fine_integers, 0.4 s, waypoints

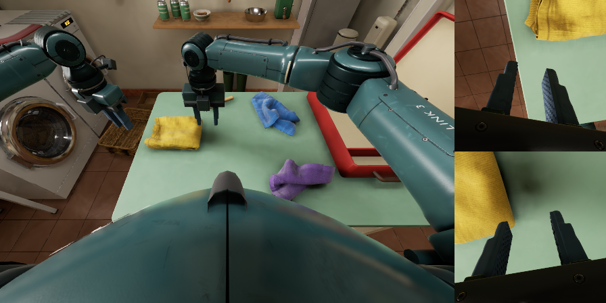R 500 64 109, 0 1 -100, 0 -100 -1, 43. L 459 305 137, 0 -8 -100, -36 -93 8, 28. Base. Head 0 54. Camera 102 0 496, 58 0 -81, 0 -100 0
50020,6376,10884,-31336,-38,35,4290,45859,30511,13704,30076,-5580,183,2848,0,0,0,8,9493

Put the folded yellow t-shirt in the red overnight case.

51809,10752,9116,-31311,-40,-36,4290,45883,30522,13706,30070,-5579,185,2848,0,-1,0,36,9487
